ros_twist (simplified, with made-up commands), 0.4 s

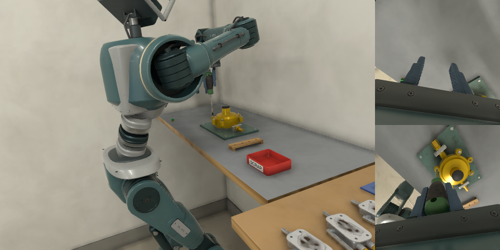R 372 130 212, 1 -3 -100, 86 -51 2, 32. L 483 402 135, 0 0 -100, 50 -87 0, 50. Base. Camera -234 -866 380, 41 87 -29, 88 -45 -11

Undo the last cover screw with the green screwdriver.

right_twist: {linear: {x: 0.000, y: 0.001, z: 0.014}, angular: {x: -0.01, y: 0.01, z: -0.03}}
right_gripper: {position: 0.000}
left_twist: {linear: {x: 0.000, y: 0.000, z: 0.000}, angular: {x: 0.00, y: 0.00, z: 0.00}}
left_gripper: {position: 0.050}
cmd_vel: {linear: {x: 0.000, y: 0.000}, angular: {z: 0.000}}
